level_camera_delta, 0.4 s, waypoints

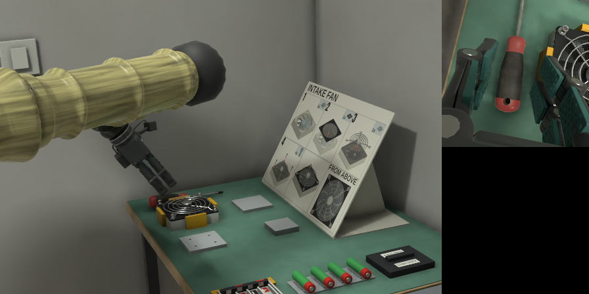R -181 564 1647, 53 83 17, 30 0 -95, 48. Base. Camera 631, -2 28 96, 100 6 0

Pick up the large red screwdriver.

R507517502500494500495 B500500500
